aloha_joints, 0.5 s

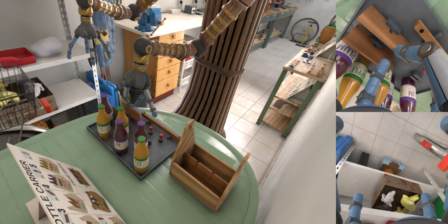R joints 57 47 -73 97 47 -102 39, 694 -332 942, 8 6 -100, 98 -21 7, 195, tips 0 -110 179, 109 0 179, 0 109 179, -109 0 179. L joints -74 28 75 100 -29 -93 1, 650 89 836, 21 4 -98, -96 -16 -21, 18, tips 0 19 179, 145 0 158, 0 -19 178, -146 0 158. Torso joints 453. Base. Camera 1031 762 1384, -54 -59 -60, -78 62 10
[-1.283, 0.492, 1.317, 1.737, -0.503, -1.623, 0.020, 0.09, 0.000, 0.019, 0.179, 0.145, 0.000, 0.158, 0.000, -0.019, 0.178, -0.146, 0.000, 0.158, 0.997, 0.813, -1.279, 1.699, 0.826, -1.773, 0.676, 1.00, 0.000, -0.110, 0.179, 0.109, 0.000, 0.179, 0.000, 0.109, 0.179, -0.109, 0.000, 0.179, 0.453, 0.000, 0.000, 0.000]

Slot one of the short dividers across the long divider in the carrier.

[-1.288, 0.467, 1.329, 1.686, -0.477, -1.567, 0.045, 0.10, 0.000, 0.019, 0.179, 0.146, 0.000, 0.158, 0.000, -0.019, 0.179, -0.146, 0.000, 0.158, 0.997, 0.813, -1.278, 1.698, 0.826, -1.772, 0.676, 1.00, 0.000, -0.110, 0.179, 0.109, 0.000, 0.179, 0.000, 0.109, 0.179, -0.109, 0.000, 0.179, 0.453, 0.000, 0.000, 0.000]
